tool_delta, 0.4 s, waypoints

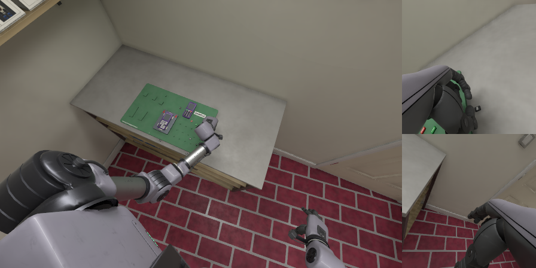R 416 758 -90, 0 100 0, 70 0 71, 96, tips 15 -12 123, 26 105 124, 5 106 125, -16 106 122, -40 102 103. L 71 861 383, 5 100 -1, -31 0 -95, 3, tips 16 -33 109, 22 -59 109, 5 -43 74, -11 -40 66, -27 -38 60. Base. Head 45 68. Camera 889, 0 92 38, 100 0 0

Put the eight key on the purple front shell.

Rt500500500i500500500m500500500r500500500 L498500527500500500501t500500500i500500500m500500500r500500500l500500500 B500500500
